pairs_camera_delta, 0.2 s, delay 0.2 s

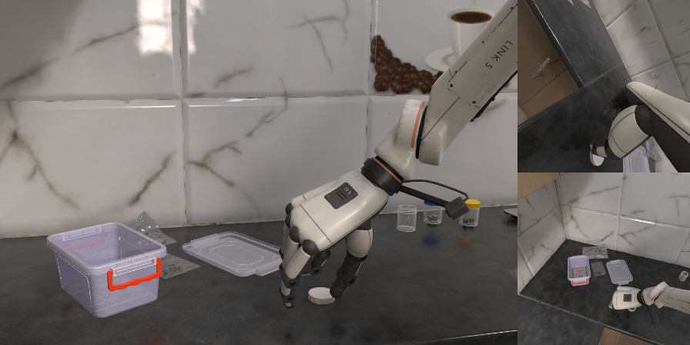R 86 184 813, -15 85 50, -90 9 -43, 39, tips 22 25 177, 21 108 178, 9 62 105, -14 57 94, -30 56 85. Camera 395, 0 -98 -22

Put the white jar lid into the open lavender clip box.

position x=+5 y=-6 z=+10 rotation rx=+0.5 ry=+1.4 rz=+0.7 grip=-1 index index_x=+0 index_y=+0 index_z=+0 middle middle_x=+0 middle_y=-1 middle_z=+0 ring ring_x=+0 ring_y=+0 ring_z=+0 little little_x=+0 little_y=+0 little_z=+0
